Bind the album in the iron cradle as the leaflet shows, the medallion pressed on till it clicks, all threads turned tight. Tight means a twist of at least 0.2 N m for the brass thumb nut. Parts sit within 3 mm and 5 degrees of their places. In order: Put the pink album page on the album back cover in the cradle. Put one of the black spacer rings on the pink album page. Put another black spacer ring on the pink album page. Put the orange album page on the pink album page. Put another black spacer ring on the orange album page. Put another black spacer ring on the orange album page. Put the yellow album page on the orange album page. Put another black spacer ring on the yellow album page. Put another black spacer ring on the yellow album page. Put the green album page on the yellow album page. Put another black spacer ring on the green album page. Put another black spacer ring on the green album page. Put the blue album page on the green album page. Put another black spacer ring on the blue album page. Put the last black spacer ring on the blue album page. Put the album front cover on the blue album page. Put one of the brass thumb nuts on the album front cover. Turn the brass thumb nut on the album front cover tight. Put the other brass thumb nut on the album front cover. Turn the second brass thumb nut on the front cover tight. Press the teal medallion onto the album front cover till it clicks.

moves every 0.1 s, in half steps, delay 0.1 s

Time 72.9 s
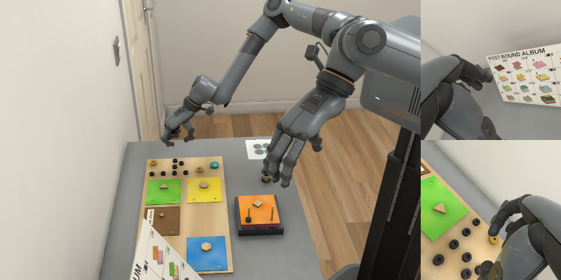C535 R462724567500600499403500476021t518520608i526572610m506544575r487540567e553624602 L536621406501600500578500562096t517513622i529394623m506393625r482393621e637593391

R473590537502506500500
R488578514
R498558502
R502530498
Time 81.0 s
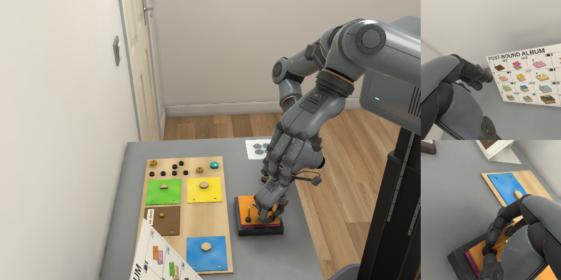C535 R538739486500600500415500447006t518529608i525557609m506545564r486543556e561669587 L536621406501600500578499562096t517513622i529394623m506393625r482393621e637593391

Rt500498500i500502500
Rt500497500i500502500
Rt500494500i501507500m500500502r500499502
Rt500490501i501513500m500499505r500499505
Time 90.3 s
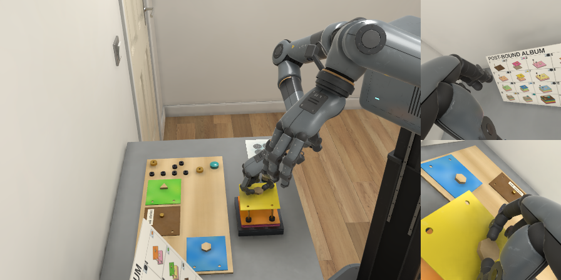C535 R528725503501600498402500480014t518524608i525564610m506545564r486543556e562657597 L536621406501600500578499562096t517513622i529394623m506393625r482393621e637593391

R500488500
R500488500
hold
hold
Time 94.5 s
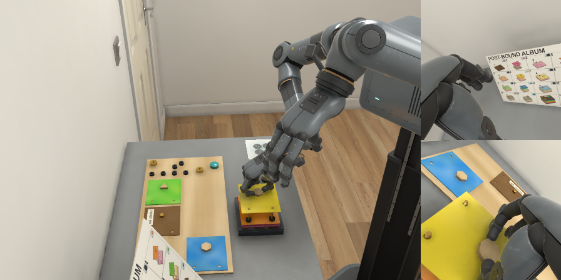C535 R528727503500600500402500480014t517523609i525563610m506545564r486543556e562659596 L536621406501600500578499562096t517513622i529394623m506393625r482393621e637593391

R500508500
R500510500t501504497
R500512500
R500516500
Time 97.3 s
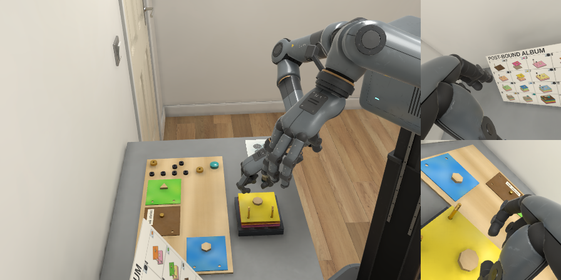C535 R525720506500600500402500482020t517521608i526571609m506544574r487540567e561653599 L536621406501600500578499562096t517513622i529394623m506393625r482393621e637593391

R426474576500514500500e497414534
R415494589502520500500
R413498591502522500500
R413500591500524500500
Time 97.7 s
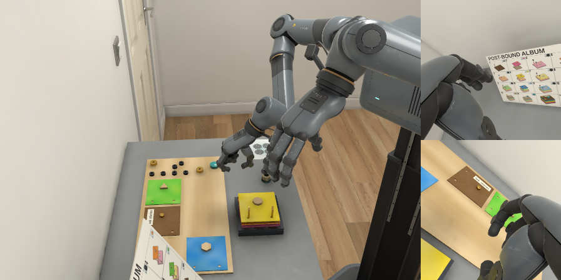C535 R508716524500600500400500495020t517521608i526571609m506544575r487540567e561636606 L536621406501600500578500562096t517513622i529394623m506393625r482393621e637593391

R415500591500526500500e504458510
R413500591502526500500e498466504
R413502589502526502500e498480502
R413508589500526502500
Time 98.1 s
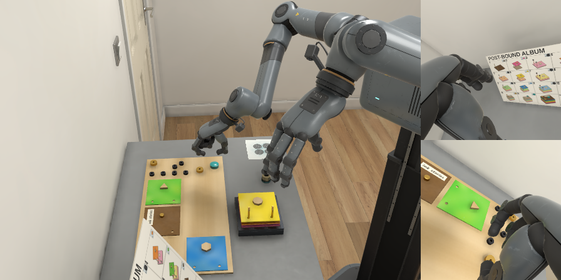C535 R489716544501600500401501515020t517521608i526571609m506544575r487540567e561628607 L536621406501600500578500562096t517513622i529394623m506393625r482393621e637593391

R415516589500524502500
R418534584502522502500
R426554576502522500500
R442578558500518500500
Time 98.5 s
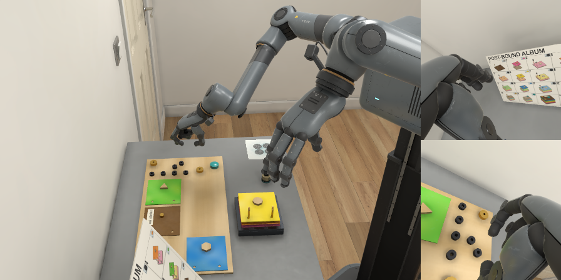C535 R471723563501600500405501532020t517521608i526571609m506544575r487540567e560636605 L536621406501600500578500562096t517513622i529394623m506393625r482393621e637593391

R461594537500514502500e491580468
R483586519
R496560504502502502500
R502532498
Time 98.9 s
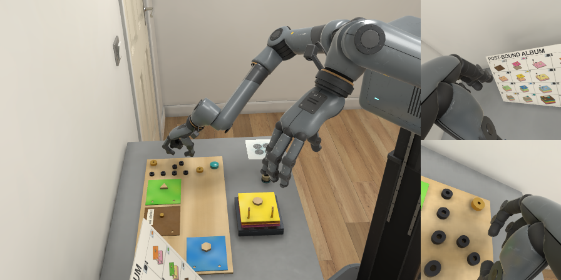C535 R465740569501600500408501538020t517521608i526571609m506544575r487540567e559650599 L535621406501600500578500562096t517513622i529394623m506393625r482393621e637593391

R502510496
hold
hold
R502516500t500503500i500497500
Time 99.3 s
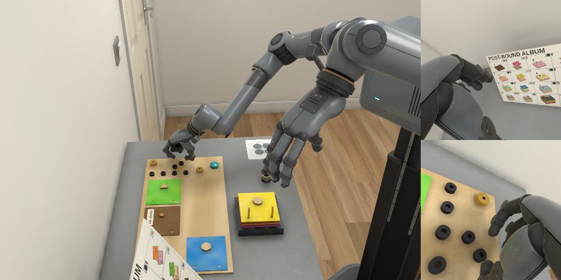C535 R465741568500600500408500538020t517521608i526571609m506544575r487540567e559651599 L536621406501600500578500562096t517513622i529394623m506393625r482393621e637593391

R502532500t500505500i500495500
R500532498i500495500
R500520498i500495500
R502510500t500502500i500495500
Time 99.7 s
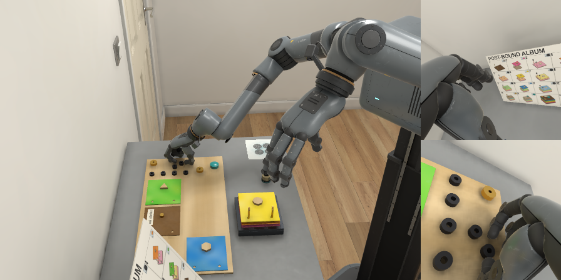C535 R465747568500600500408500538013t518525608i526566609m506544575r487540567e559656596 L536621406501600500578499562096t517513622i529394623m506393625r482393621e637593391

Ri500495500
Rt500502500i500495500
Rt500503500i500495500
Rt500504500i500495500
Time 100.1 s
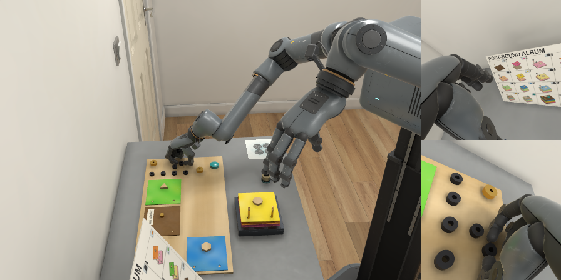C535 R466747568500600500408500538008t518527608i525561609m506544575r487540567e559656596 L536621406501600500578500562096t517513622i529394623m506393625r482393621e637593391

Ri500495500
Rt500502500i500497500
Rt500501499i500498499
Rt500503498i500497497m500500497r500500498
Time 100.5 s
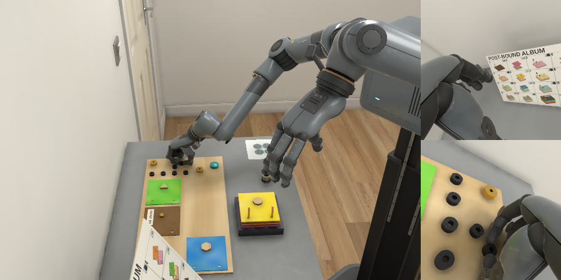C535 R466747568500600500408500538006t518529608i525558609m506544575r487540567e559656596 L536621406501600500578500562096t517513622i529394623m506393625r482393621e637593391

Rt501505498i500495497r500500497
R500498502m500500497
R500490502t501506499i500494498m500500497r500500497
R500482500t501506498m500500497r500500497
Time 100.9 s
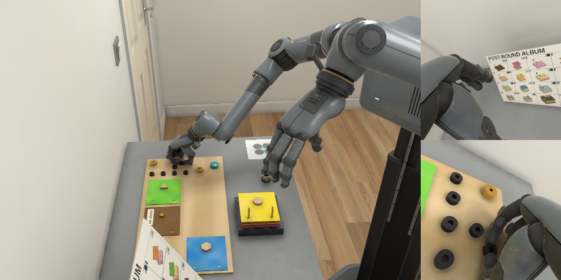C535 R466747568500600500408500538005t517530607i525558609m506544571r487540564e559655597 L536621406501600500578499562096t517513622i529394623m506393625r482393621e637593391

R500476500i500493497m500500497
R500484500t501506498m500500497r500500497
hold
Rm500500497r500500497
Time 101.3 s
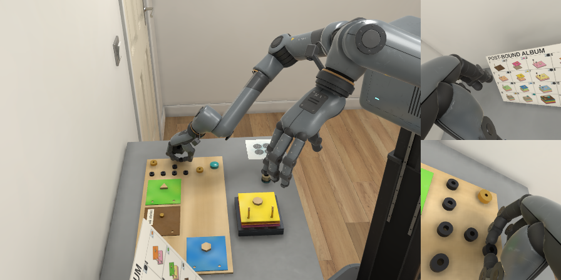C535 R466744568500600500408500538004t517530607i525558609m506544568r487540560e559653598 L536621406501600500578500562096t517513622i529394623m506393625r482393621e637593391

hold
R500494500m500500497r500501498
R502474500500498500500
R504452496500494500500
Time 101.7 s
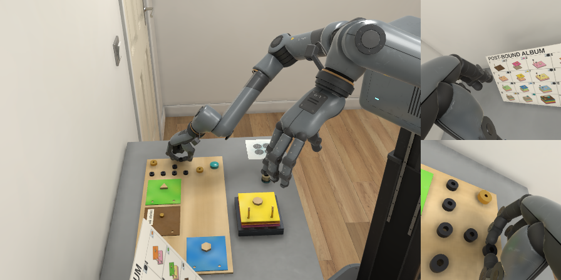C535 R466741568500600500407500538004t517530607i525557609m506544565r487541558e559651599 L535621406501600500578499562096t517513622i529394623m506393625r482393621e637593391

R510428488500488500500m500501499r500501499e499432528
R517408475500484500500e497412530
R531408455500478500500e497410524
R544422435500474498500
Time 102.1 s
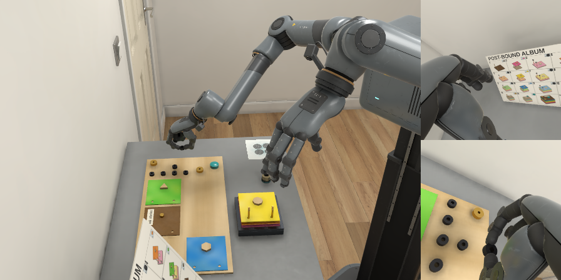C535 R469724563499600500403499526005t517530607i525557609m506545564r487542557e559635605 L536621406501600500578499562096t517513622i529394623m506393625r482393621e637593391

R556442420500470498500
R561462412500468498500
R563480406498466498500
R561490404498466500500e492502494
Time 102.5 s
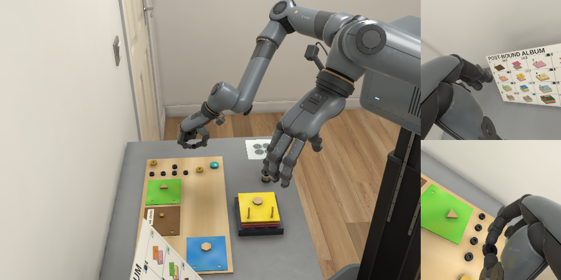C535 R482714544500600500400500503005t517530607i525557609m506545563r487542557e559626606 L536621406501600500578499562096t517513622i529394623m506393625r482393621e637593391

R561496404500466500500e490512492
R563498406500466500500e488524488
R563500406498466498500e488528488
R563500404498466498500e486538484
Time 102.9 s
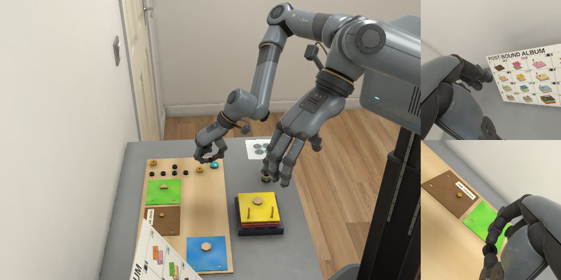C535 R496714523500600500403500477005t517530607i525557609m506545563r487542557e557631604 L536621406501600500578499562096t517513622i529394623m506393625r482393621e637593391

R563498406498470500500e487550480
R563500404498472500500e483556472
R563500406500474500500
R563500406500476500500
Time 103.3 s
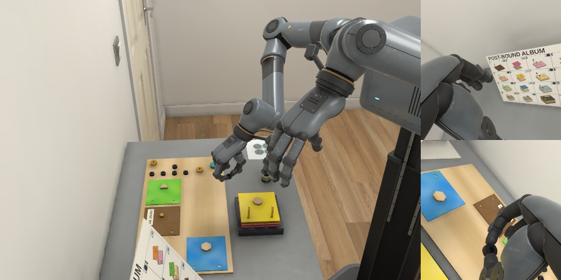C535 R510714502499600500410500457005t517530607i525557609m506545563r487542557e553643598 L536621406501600500578500562096t517513622i529394623m506393625r482393621e637593391

R558502414498480500500
R550506427498486498500
R533514453
R513520480500498500500
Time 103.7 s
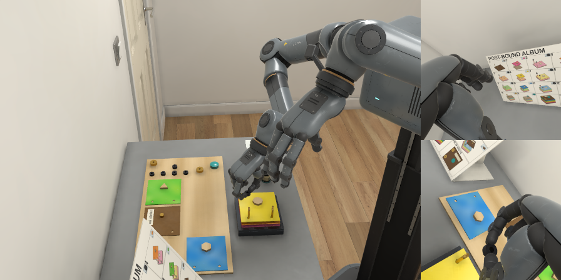C535 R520716486500600500415500447005t517530607i525557609m506545563r487542557e551656589 L536621406501600500578499562096t517513622i529394623m506393625r482393621e637593391

R504514494
R502506500
hold
hold
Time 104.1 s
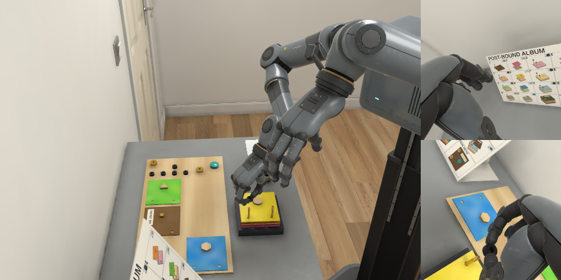C535 R521718485500600500415500447005t517530607i525557609m506545563r487542557e551658588 L536621406501600500578500562096t517513622i529394623m506393625r482393621e637593391

R500510500
R498522500
R498526502
R500524502
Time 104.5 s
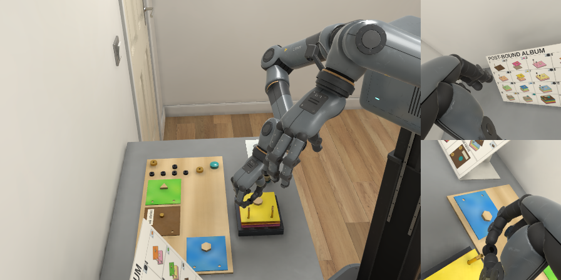C535 R521721485500600500415500447005t517530607i525557609m506545563r487542557e552659588 L536621406501600500578499562096t517513622i529394623m506393625r482393621e637593391

R500516500
R500512500
R500510500
R500514500e498500498
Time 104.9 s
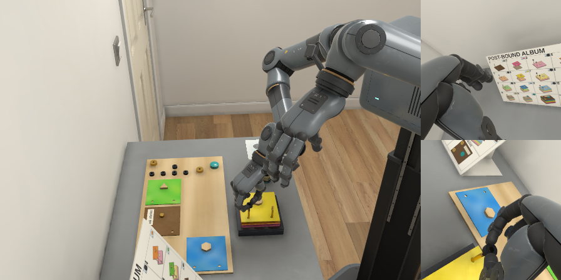C535 R521725486500600500415500447005t517530607i525557609m506545563r487542557e553661588 L536621406501600500578499562096t517513622i529394623m506393625r482393621e637593391

R500518500
R500524500
R502530500
R502534500
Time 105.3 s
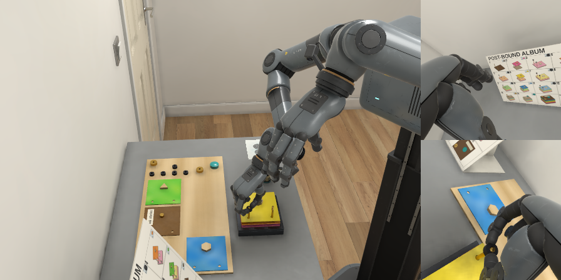C535 R520730485500600500415500447004t516530607i525557609m506545563r487542557e554662587 L536621406501600500578499562096t517513622i529394623m506393625r482393621e637593391

R502530500t503506498i499493496r500501500
R502524500
R502514500
hold
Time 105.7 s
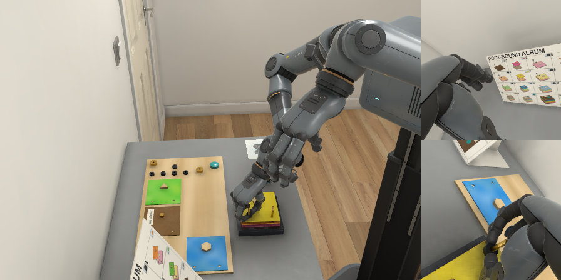C535 R520735486500600500415500447004t517530607i525557609m506545563r486543557e555665586 L536621406501600500578499562096t517513622i529394623m506393625r482393621e637593391

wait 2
Rt501503499i499496498
Rt500499500i500499500
R500498500i500501500
Rt500498500i500502500
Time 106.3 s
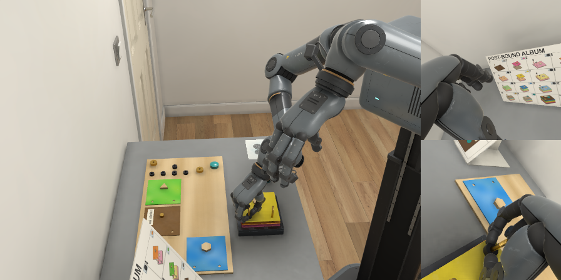C535 R521735485500600500415500447005t517530607i525558609m506545563r486543557e555665586 L536621406501600500578499562096t517513622i529394623m506393625r482393621e637593391

Rt500498500i500502500
Rt500497500i500503500
Rt500492502i501510500m500499504r500499504
R500500500t501492500i501511499m500500506r500498506
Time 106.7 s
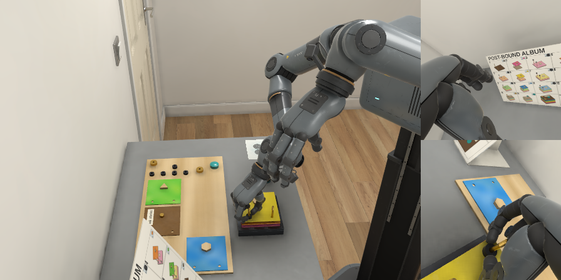C535 R521735485500600500415500447010t517527607i525561609m506545564r486543557e555665586 L536621406501600500578499562096t517513622i529394623m506393625r482393621e637593391

Rt501495500m500500506r500498507
Rm500500506r500499505
Ri500502500m500500505r500500504
Rm500499504r500500503
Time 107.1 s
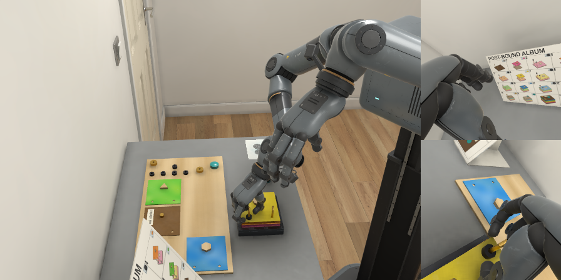C535 R521735485500600500415500447021t517520608i526571608m506544571r487540564e555665586 L536621406501600500578499562096t517513622i529394623m506393625r482393621e637593391

R500486500m500499503
R500462500
R496434506m500500501
R486412516500502500500e477446525
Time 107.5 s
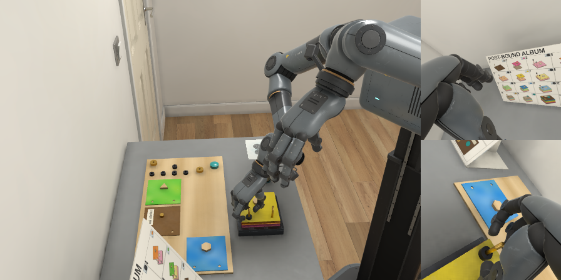C535 R520730486500600500415500447021t517520608i526572609m506543575r487540567e554661587 L536621406501600500578499562096t517513622i529394623m506393625r482393621e637593391

R469422541500504500500
R446454570500506500500
R431484588500510498500
R425496594500512498500
